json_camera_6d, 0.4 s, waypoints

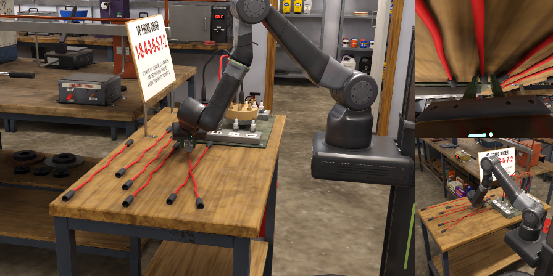R -67 22 1793, -8 46 88, -100 1 -10, 28. Base. Camera 576, 2 -95 -30
{"arm": {"position": [-0.067, 0.022, 1.793], "rotation": [0.056, 0.888, -0.457, -0.995, 0.014, -0.096], "gripper": 0.028}, "base": [0.000, 0.000, 0.000]}

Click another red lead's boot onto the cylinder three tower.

{"arm": {"position": [-0.067, 0.022, 1.793], "rotation": [0.056, 0.887, -0.458, -0.995, 0.013, -0.097], "gripper": 0.000}, "base": [0.000, 0.000, 0.000]}
